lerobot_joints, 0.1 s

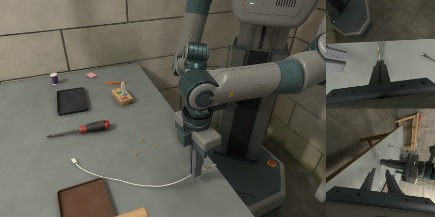R joints -4 10 -14 134 3 -71 106, 553 -158 96, 81 18 -55, 57 -2 82, 38. L joints 65 -10 -73 50 59 -93 13, 651 -120 40, -6 4 -100, 69 73 -1, 3. Torso joints 772. Camera 1155 -46 583, -78 -26 -56, -32 95 1
{"right_j1.pos": -4.1, "right_j2.pos": 10.0, "right_j3.pos": -14.4, "right_j4.pos": 134.2, "right_j5.pos": 2.7, "right_j6.pos": -71.1, "right_j7.pos": 106.1, "right_grip.pos": 29, "left_j1.pos": 65.0, "left_j2.pos": -10.1, "left_j3.pos": -72.5, "left_j4.pos": 49.6, "left_j5.pos": 58.5, "left_j6.pos": -93.3, "left_j7.pos": 12.7, "left_grip.pos": 2, "t1.pos": 772.0}

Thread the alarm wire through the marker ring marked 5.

{"right_j1.pos": -3.8, "right_j2.pos": 8.3, "right_j3.pos": -6.2, "right_j4.pos": 137.3, "right_j5.pos": 10.3, "right_j6.pos": -76.9, "right_j7.pos": 114.5, "right_grip.pos": 29, "left_j1.pos": 65.5, "left_j2.pos": -11.1, "left_j3.pos": -73.4, "left_j4.pos": 46.4, "left_j5.pos": 58.5, "left_j6.pos": -91.7, "left_j7.pos": 6.6, "left_grip.pos": 4, "t1.pos": 771.8}
